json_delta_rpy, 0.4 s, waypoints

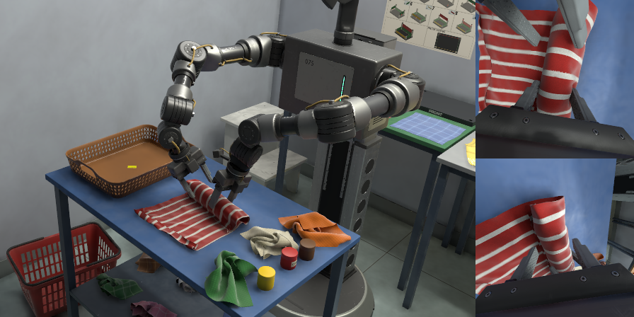R 558 -126 67, -36 31 -88, -90 13 42, 68. L 550 -41 44, 15 -29 -95, -97 14 -20, 59. Base. Camera 1591 918 947, -67 -58 -47, -68 73 7

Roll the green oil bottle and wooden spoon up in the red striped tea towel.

{"right": {"position": {"x": 0.1, "y": -0.9, "z": 4.0}, "rotation": {"roll": -0.1, "pitch": -3.6, "yaw": 0.0}, "grip": 0.76}, "left": {"position": {"x": 5.2, "y": 0.4, "z": -5.1}, "rotation": {"roll": 0.8, "pitch": 3.4, "yaw": 0.0}, "grip": 0.44}}
